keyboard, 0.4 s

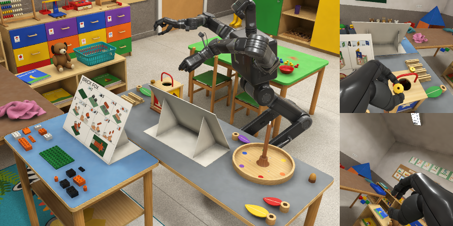R -66 741 2296, -77 64 -1, -64 -77 0, 26, tips 15 26 124, 24 67 126, 6 67 126, -10 41 66, -21 40 60. L 82 821 1899, -47 74 48, 71 0 70, 9, tips 15 -30 124, 15 -63 126, 7 -45 63, -10 -43 56, -22 -42 51. Base. Camera 1812, 1 51 86, 100 -2 0

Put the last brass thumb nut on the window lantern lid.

L> f30 s1 k1 l1 x9
